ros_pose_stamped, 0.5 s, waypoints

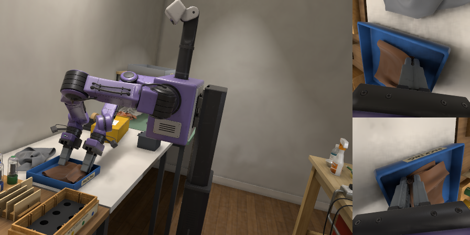R 356 184 28, 5 50 -86, 3 86 51, 14. L 466 180 28, -1 51 -86, -3 -86 -50, 4. Base. Camera -146 1205 554, 15 -96 -22, -97 -19 17
right_pose: {position: {x: 0.3563, y: 0.1843, z: 0.0280}, orientation: {x: 0.023, y: 0.965, z: 0.262, w: 0.021}}
right_gripper: {position: 0.0139}
left_pose: {position: {x: 0.4660, y: 0.1795, z: 0.0285}, orientation: {x: -0.965, y: 0.014, z: 0.012, w: 0.262}}
left_gripper: {position: 0.0037}
base: {forward: 0.0000, left: 0.0000, turn_left: 0.000}

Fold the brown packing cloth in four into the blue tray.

right_pose: {position: {x: 0.3559, y: 0.1761, z: 0.0320}, orientation: {x: 0.021, y: 0.985, z: 0.173, w: 0.023}}
right_gripper: {position: 0.0167}
left_pose: {position: {x: 0.4656, y: 0.1713, z: 0.0325}, orientation: {x: -0.985, y: 0.015, z: 0.013, w: 0.172}}
left_gripper: {position: 0.0236}
